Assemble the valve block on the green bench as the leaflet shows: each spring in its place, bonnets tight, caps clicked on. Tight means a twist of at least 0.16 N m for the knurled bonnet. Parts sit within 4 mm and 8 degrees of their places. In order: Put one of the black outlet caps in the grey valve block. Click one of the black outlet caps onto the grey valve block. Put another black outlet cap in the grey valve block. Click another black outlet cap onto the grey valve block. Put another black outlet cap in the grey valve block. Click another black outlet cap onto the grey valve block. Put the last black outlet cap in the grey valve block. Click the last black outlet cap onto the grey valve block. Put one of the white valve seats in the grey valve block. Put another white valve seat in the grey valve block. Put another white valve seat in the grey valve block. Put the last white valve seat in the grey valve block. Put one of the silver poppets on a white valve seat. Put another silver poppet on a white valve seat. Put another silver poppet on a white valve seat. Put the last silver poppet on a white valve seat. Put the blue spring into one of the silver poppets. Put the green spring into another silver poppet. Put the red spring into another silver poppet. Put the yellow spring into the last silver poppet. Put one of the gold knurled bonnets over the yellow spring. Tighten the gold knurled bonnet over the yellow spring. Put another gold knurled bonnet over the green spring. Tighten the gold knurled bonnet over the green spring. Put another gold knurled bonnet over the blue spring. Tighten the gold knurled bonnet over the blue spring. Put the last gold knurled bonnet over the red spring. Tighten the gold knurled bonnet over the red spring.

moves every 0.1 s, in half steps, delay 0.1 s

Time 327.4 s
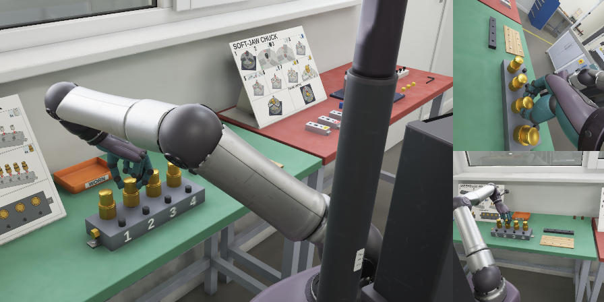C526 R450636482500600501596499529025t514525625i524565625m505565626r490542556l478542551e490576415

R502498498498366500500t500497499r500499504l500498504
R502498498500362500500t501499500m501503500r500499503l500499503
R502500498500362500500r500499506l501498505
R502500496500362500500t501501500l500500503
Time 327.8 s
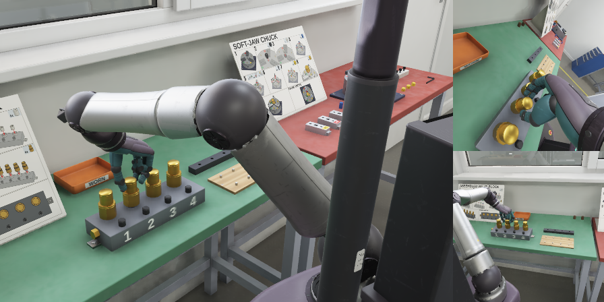C526 R450636482500600500548500588033t514522624i524570625m506571626r490540560l478541554e504563404

R500500496500364500500r500500504l500500502
R500498496500370502500r500500502l500500502
R502498496500378502500r500500502
R502498496500390502500r500500502
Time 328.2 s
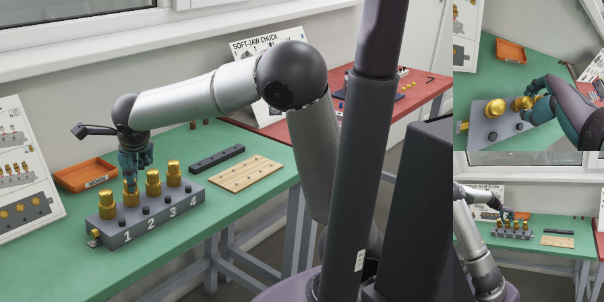C526 R450636482501600499471501596032t515523624i524570625m506571626r490540564l478540558e525550408

R502498498500402502500l501500501
R502496500500412504500
R502494502500418504500l501499501
R502494502500418504500
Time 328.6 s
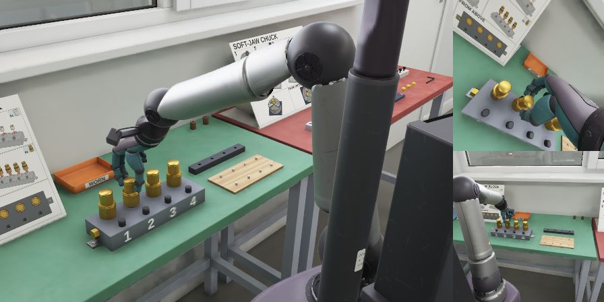C526 R450637481502600500424502564032t515523624i524570625m506571626r490540566l479540559e537546419

R500494502500418502500
R500496500500416504500
R500496500498404502500
R500496500498388504500
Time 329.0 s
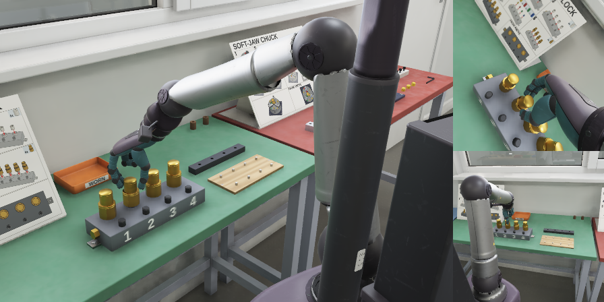C526 R450637482502600501402501521032t515523624i524570625m506571626r490540566l479539560e540546429

R500494500496374504500e462534592
R500494500496366504500
R500494500496364502500
R502496500498362502500
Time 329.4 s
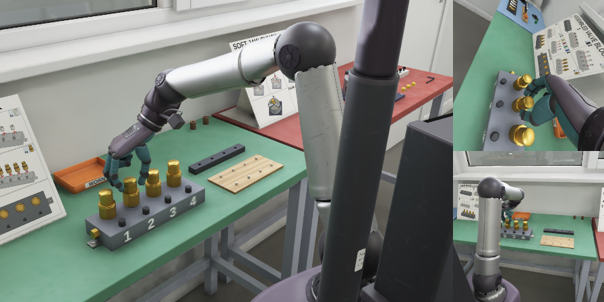C526 R450636482501600501413501450032t515523624i524570625m506571626r490540566l479539560e535551443

R502498500498362502500
R504498500498362500500
R504498500498364500500
R502498500498366498500
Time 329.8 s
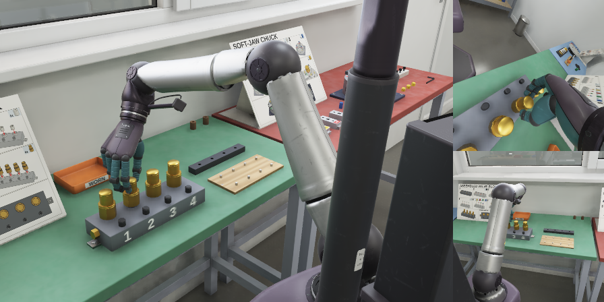C526 R450636482500600501476501403032t515523624i524570625m506571626r490540566l479539560e524562458

R502496500496400498500e432560518
R502496500498444498500
hold
hold
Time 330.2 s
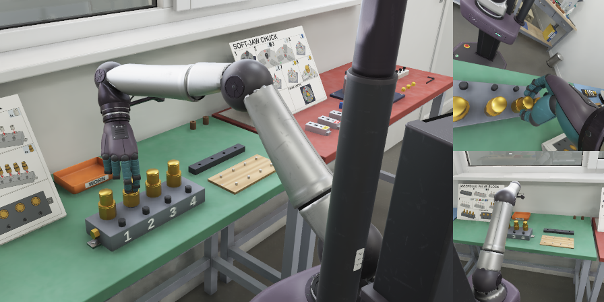C526 R450636482500600500529500404032t515523624i524570625m506571626r490540566l479539560e513572462

hold
Rt500503500i500497500m500496500
R502498500500502500500t500504500i500495500m500494500
R502498500500506500500t500504500
R502498500500512500500t500504500i500495500m500494500
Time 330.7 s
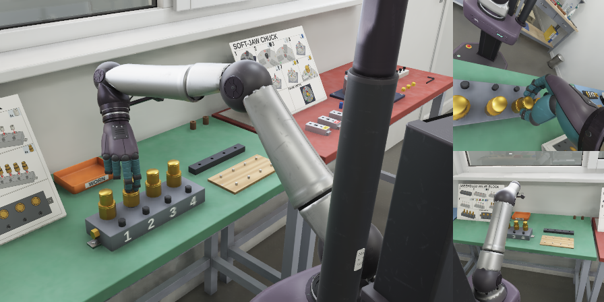C526 R450636482500600500530500404027t515525624i524567625m506567626r490540566l479539560e512572462

R502498498500522500500t500499500i500495500m500499499
R502500498500536500500t500501500i500499500m500498499
R502500500500560500500t501506498i499499499m500496498r500500499l500500499
R502498500500582502500t502511497i499497498m500494498r500500497l500500498
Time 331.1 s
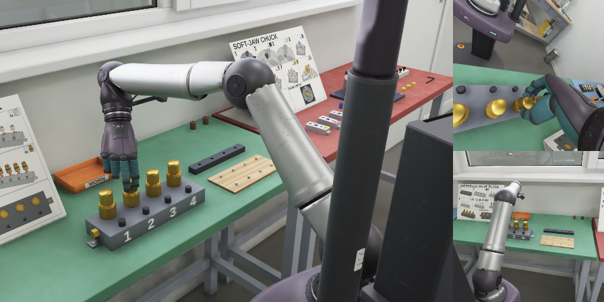C526 R450636482501600500518500402025t514525624i524564626m506566626r490540566l479539560e514571462

R504498500500606502500t502513497i499495498m500494498l501500497
R504496500500622502500r500500497
R504496500500632500500r500500497l501500497
R504496500500636500500r500500497e568428412
